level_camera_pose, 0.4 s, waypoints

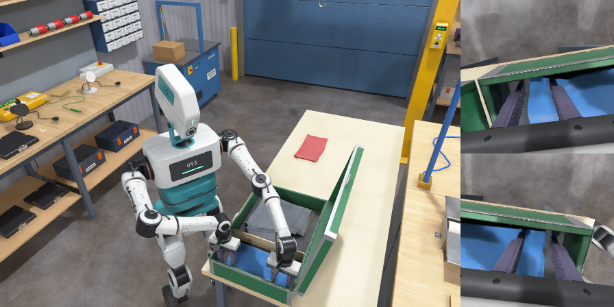R -64 1281 978, 4 100 -4, -89 6 45, 48. L 157 1282 865, -7 100 2, -89 -7 45, 48. Base. Camera 1319, -2 57 82, 100 4 0
R484820494504600496411506545048 L539821466493600502411493545048 B500500500

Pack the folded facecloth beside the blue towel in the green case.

R492783507506600497411507545045 L545783479494600503411493546045
